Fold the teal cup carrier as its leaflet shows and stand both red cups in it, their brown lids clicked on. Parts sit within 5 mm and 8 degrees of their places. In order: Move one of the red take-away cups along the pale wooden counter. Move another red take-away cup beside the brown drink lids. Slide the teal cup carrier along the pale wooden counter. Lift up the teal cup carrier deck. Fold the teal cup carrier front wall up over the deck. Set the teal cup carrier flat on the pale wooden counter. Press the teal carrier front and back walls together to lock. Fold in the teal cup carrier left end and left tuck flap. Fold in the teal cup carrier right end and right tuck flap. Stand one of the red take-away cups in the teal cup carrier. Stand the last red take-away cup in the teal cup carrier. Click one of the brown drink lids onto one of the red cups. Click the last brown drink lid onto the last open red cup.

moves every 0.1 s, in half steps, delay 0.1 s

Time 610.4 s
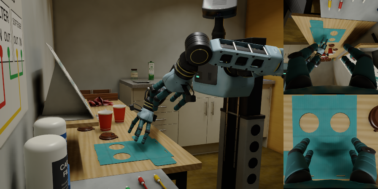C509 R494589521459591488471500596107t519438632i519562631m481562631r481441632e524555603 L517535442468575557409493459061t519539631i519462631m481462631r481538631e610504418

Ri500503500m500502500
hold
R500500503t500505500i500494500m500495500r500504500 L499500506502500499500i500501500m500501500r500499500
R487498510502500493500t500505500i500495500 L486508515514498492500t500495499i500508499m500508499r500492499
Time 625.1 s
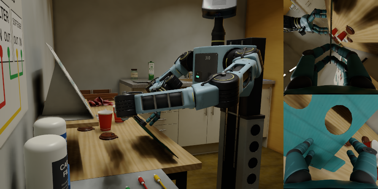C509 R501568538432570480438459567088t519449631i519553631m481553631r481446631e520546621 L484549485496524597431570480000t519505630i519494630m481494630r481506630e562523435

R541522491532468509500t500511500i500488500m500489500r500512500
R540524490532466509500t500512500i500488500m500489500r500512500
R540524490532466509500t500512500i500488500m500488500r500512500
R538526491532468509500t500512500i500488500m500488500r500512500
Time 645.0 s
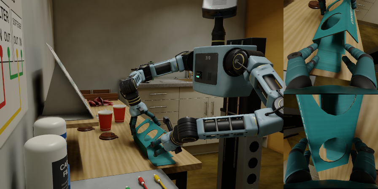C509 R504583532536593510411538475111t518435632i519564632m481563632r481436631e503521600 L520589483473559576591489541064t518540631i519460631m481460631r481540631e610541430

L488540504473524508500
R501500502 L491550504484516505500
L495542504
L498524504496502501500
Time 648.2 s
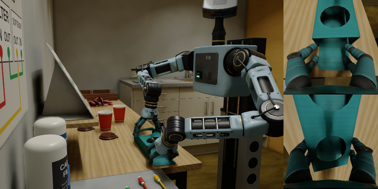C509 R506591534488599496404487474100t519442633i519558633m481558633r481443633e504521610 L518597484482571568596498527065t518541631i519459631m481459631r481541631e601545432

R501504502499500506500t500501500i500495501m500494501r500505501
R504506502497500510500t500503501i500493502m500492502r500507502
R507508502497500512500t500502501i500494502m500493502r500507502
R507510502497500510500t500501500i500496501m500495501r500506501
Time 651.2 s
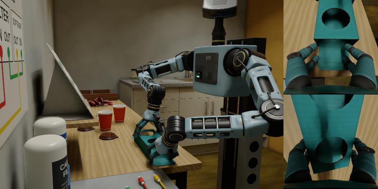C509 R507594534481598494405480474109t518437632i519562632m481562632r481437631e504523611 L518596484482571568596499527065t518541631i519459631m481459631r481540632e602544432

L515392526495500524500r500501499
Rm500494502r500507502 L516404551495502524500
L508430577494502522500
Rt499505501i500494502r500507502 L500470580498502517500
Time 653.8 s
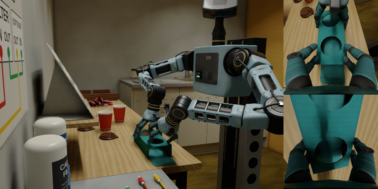C509 R507594534481598494406480474107t518437632i519560632m481561633r481439632e504523611 L518581498471570565595516526065t518541631i519459631m481459631r481540631e604542430

Rt500513503i500480503m500480504r500522504
Ri500481503m500482503r500520503
Rt500508502i500484503m500485503r500517503
R497502500t500505501i500488502m500489502r500512502 Lr500501500
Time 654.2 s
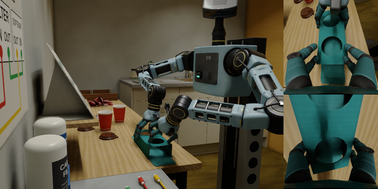C509 R507594534480598494406480474102t518440633i519558633m481559633r481441632e504523611 L519581498470570565595516526065t518541631i519459631m481459631r481543632e604542430

Rt500502501i500492502m500493502r500508502
Rt500501500i500495501m500496501r500505501 L500512503
Rt500499500i500497501m500498501r500503501 L500514503
Ri500498500m500499500r500502501 Lr500499500
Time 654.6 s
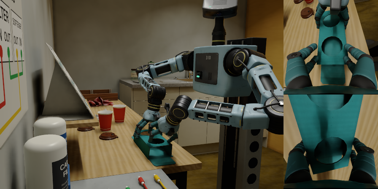C509 R507594534480598494406480474104t518439632i519559632m481560633r481441632e504523611 L518581498470570565595517526065t518541631i519459631m481459631r481543632e604542430

Rt500499500i500499500m500499500r500501500
Rr500502501 L498512501500500503500
Rt500502501i500496502m500496502r500504502
Rr500505502
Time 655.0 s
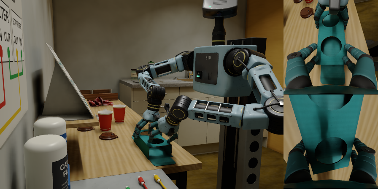C509 R507594534481598494406480474107t518437632i519561632m481562632r481439632e504523611 L518581498471570565595516526065t518541631i519459631m481459631r481541631e604542430

Ri500494502m500495502r500506502
Ri500495501r500505501
Rt500501500i500498500m500498500r500501500
Rt500498500i500501500m500501500r500498500 Lr500502501
R501496502500500503500t500497499i500502500m500502499r500497500
R501492502t500499499i500498500m500499500r500501500 L500510503
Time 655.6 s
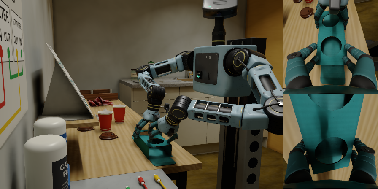C509 R507594534481598494405480474107t518438633i519561632m481563632r481440632e504523611 L518581498471570565595516526065t518541631i519459631m481459631r481541631e604542430

R501492502499500506500t500505501i500490502m500491502r500509502 L500508503
R500494500500500503500t500512503i500479504m500480505r500520503 L500506503
Rt500516504i500474504m500475505r500525503 L500504503
Rt500497498i500505499m500504498r500495498 Lr500502501
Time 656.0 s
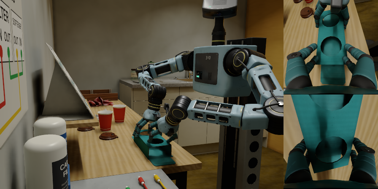C509 R507593534479598494406478474103t518439633i519559632m481560633r481440633e504522611 L518581498471570565595516526065t518541631i519459631m481459631r481541631e604542430

Rt500498499i500499500m500500499r500499500 L500506503500498503500
Rt500505501i500485502m500486502r500510502
Rt500516503i500473503m500474504r500526503 L501506502r500500501
Rt500516503i500473502m500474504r500527503
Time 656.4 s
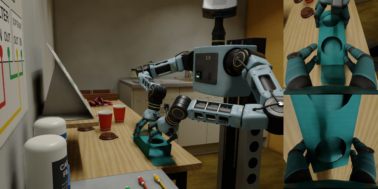C509 R507593534479597494406478474102t518440632i519558633m481559633r481441633e504522611 L518581498470570565595516526065t518541631i519459631m481459631r481542631e604542430

Rt500513502i500475502m500477503r500523502 Lr500500501
Rt500508502i500480502m500482503r500517502 Lr500499501
Rt500504501i500485502m500486503r500512502
Rt500502501i500489502m500490502r500507502 L500508500r500498500
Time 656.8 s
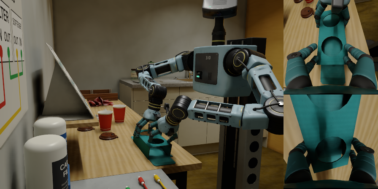C509 R507593534478597494406477474097t518443633i519557633m481558633r481445633e504522611 L518581498470570565595516527065t518541631i519459631m481459631r481543632e604542430

Rt500500501i500491502m500493502r500505502 L501510502
Ri500492501m500494501r500504501 Lr500497500
Rt500504501i500489502m500491502r500508502 L500510500
Rt500510502i500481503m500483503r500516502 L498510501
Rt500514502i500474502m500475503r500524502 Lr500498501
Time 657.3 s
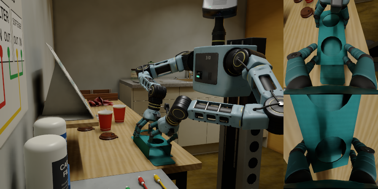C509 R507593534479597494406478474100t518441633i519558632m481559633r481443633e504522611 L518582498470570565595515527065t518541631i519459631m481459631r481541631e604542430

Rr500522502
Rt500508501i500479502m500481503r500517502 L500510500499500506500
Rt500505501i500483503m500485503r500512502
Rt500502501i500489502m500490502r500507501 Lr500497501
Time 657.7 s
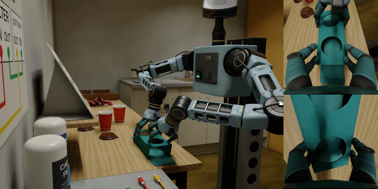C509 R507593534478597494406477474097t518444633i519557632m481558633r481445633e504522611 L518582498470570565595515527065t518541631i519459631m481459631r481542631e604542430

Rt500501501i500496501m500497501r500503501 L498506501
Rt500500501i500501500m500501500r500500501 L498504501498498504500
Rt500500501i500502500m500502500r500499500 L498502501r500497501
L498502501r500497501
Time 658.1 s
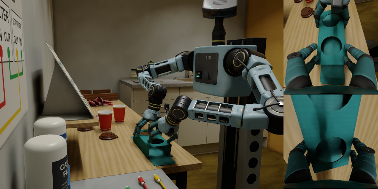C509 R507593534478597494406478474102t518441633i519560632m481561632r481443633e504522611 L518581498470570565595516527065t518541631i519459631m481459631r481541631e604542430

hold
Rt500501500i500498501m500498501 L500500503
hold
Ri500497501m500497501
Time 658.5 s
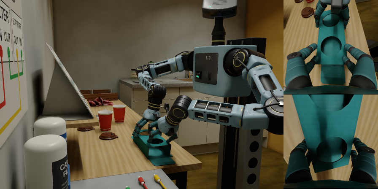C509 R507593534479598494406478474104t518442634i519562632m481563632r481443633e504522611 L518581498469570564595516527065t518541631i519459631m481459631r481540632e604542430

Lr500499500
Ri500496501 Lr500499500
Rm500496502r500500501 Lr500501500
hold
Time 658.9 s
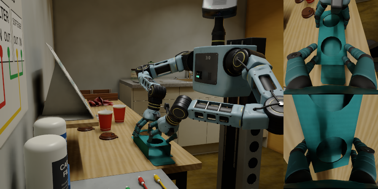C509 R507593534479598494406478474104t518441633i519561632m481562632r481442633e504522611 L518581498469570564595517527065t518541631i519459631m481459631r481540632e604542430

Rt500501500i500496502r500502501
Ri500495502
Rt500502500m500495501 L501504502
Ri500495501r500503501 L501508502r500501500
Ri500495501 L501510502
Rm500495501r500504501 L501512502r500502500
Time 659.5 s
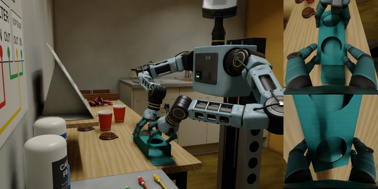C509 R507593534479598494406478474103t518441633i519561633m481562633r481441633e504522611 L518581498469570565595517527065t518541631i519459631m481459631r481540631e604542430

Rt500502501i500495501 L498512501
Ri500495501 Lr500502500
Rt500503501 L500510500500502503500
Rr500505501
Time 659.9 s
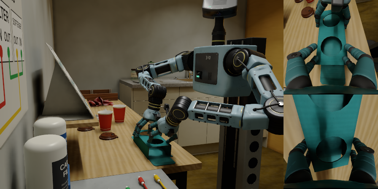C509 R507593534479597494406478474103t518441633i519560632m481561633r481441633e504522611 L518582498469570565595516527065t518541631i519459631m481459631r481540631e604542430

Ri500494502 Lr500502501
Rm500495502r500505501
Rt500503501r500505501 Lr500503501
R500500500500500497500t500493498i500504499m500504498r500494498
R500500500502500493500t500489496i500507497m500508496r500490496
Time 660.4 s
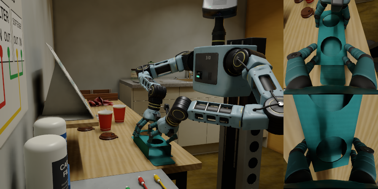C509 R507593534479598494406478474103t518441633i519561632m481562633r481442633e504522611 L518582498470569565595516527065t518541631i519459631m481459631r481540631e604542430

R497502500504498485500t500487495i500509497m500510495r500488495
R496508501506498475500t500493497i500508497m500507497 Lr500504501
R494510499508498471500t500501500i500502499m500501500r500498499 L501496492498500501500t500497500i500505500m500504500r500496501
R494510499508500471500m500498501r500501501 L505474476499498496500t500488499i500518498m500518498r500482498
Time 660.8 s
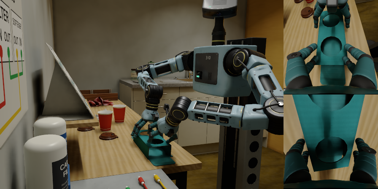C509 R507594534488599496405487473111t518429629i519569629m481570629r481431629e504522610 L518582498470570565595516527065t518541631i519459631m481459631r481540631e604542430

R497508500506500478500t500512502i500488501m500489502r500509502 L509462456501498492500t500481497i500529494m500528494r500471494
Ri500489502m500488502r500509502 L514462442502496489500t500472492i500540486m500540485r500459485
R501500502501500494500t500513501i500487501m500488501r500514501 L516480435502498489500t500477494i500530489m500529489r500470489
Rt500502501i500498501m500498501r500502501 L516496432500498487500t500504503i500489505m500490504r500511505
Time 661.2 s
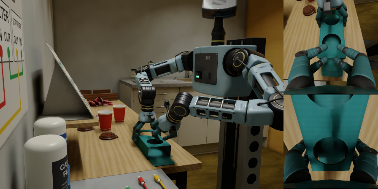C509 R506595534499600500404499473105t518439630i519561630m481561631r481438631e504523609 L519577491472571565595511529009t518516626i519491624m481491624r481508624e605538427

Rt500512503i500481504m500483504r500517504 L516510432500498487500t500510506i500485509m500487508r500513508
R501500502t500523503i500463502m500464503r500533503 L513524435500496487500t500506504i500490507m500494505r500507505
Rt500533501i500449498m500450499r500548499 L512540443500496487500t500498502i500499503m500499503r500500503
Rr500547499 L511552454499496488500t500496500i500502501m500502501
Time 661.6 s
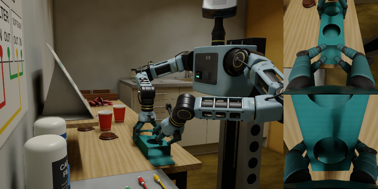C509 R506595534500600500404500473101t518442631i519559631m481559631r481441631e504523609 L522579481476572565595505530022t518521631i519483630m481482630r481517630e608533425

Ri500451498 L509566466499496488500t500496500i500503501m500502501r500498501
L507578477499496486500t500495500i500504500m500504500r500496500
L506572485500498487500t500495500i500504500m500504500r500495500
L505548494498498491500t500495500i500504500m500504500
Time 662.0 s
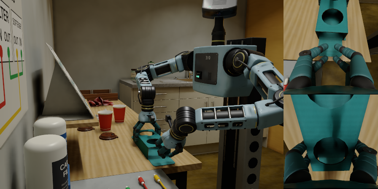C509 R506595534500600500404500473099t518444631i519559631m481559631r481443631e504523609 L523590474480573565595497532012t518515631i519487631m481486631r481513631e609535426

Lt500498499i500503499m500503499r500497499
L501508502t500491496i500513494m500513494r500487494
Lt500499500i500501500m500501500r500499500
Lt500495499i500508497m500508497r500491497
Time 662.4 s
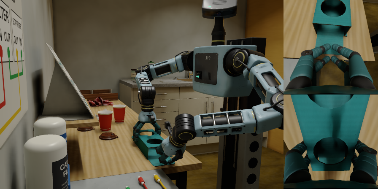C509 R506595534500600500404500473099t518444631i519559631m481559631r481443631e504523609 L523595473482574565594495533000t518509629i519494629m481493629r481506629e608537427

R501496502 Lt500496499i500506498r500493497
R501478504 L499502498t500502501i500497501m500497501r500503501
R502460506e495478506 L498504497500502500500t500502502i500495503m500497502r500505502
R502460506 L497504502t500502501i500495502
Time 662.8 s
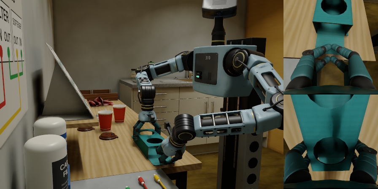C509 R506593534500600500404500473099t518444631i519559631m481559631r481443631e504523609 L523595473482574564594495533000t518509630i519494629m481492630r481507630e607537427

R502472503 L496502511
L496502518
R501494502 L496502521498500501500
R501498502 L497500520491502502500
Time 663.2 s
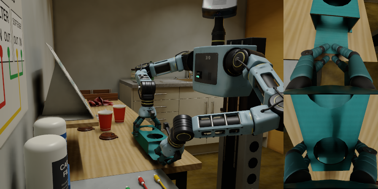C509 R506589535500600500404500473099t518444631i519559631m481559631r481443631e504520610 L522596474482574565595495532004t518510631i519490631m481490631r481510631e606538428

R501502502 L498500514484506502500
R501504502 L498500511478508501500
R501506502 L499500508473510501500
R501508502 L500502507468508497500
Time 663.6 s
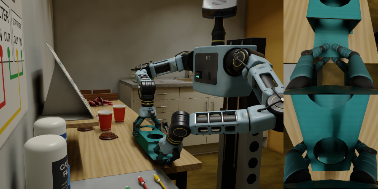C509 R506589535500600500404500473099t518444631i519559631m481559631r481443631e504520610 L522596477484579559596498529004t518510631i519490631m481490631r481510631e605539428

R501512502 L500502507460506493500
R501514502 L499502508456502491500
R501516502 L498502511453500488500t500500501
R501518502 L497504512453500488500
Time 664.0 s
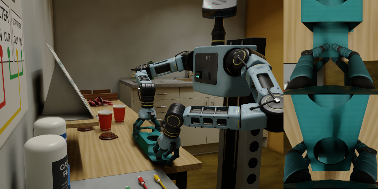C509 R506591535500600500404500473099t518444631i519559631m481559631r481443631e504521610 L522597477489591541596500526004t518510631i519490631m481490631r481510631e600539429

R501518502 L496504515452500489500
R501516502 L496500518452500489500
R503512500 L496498521454500489500
L495494524463500491500t500501500
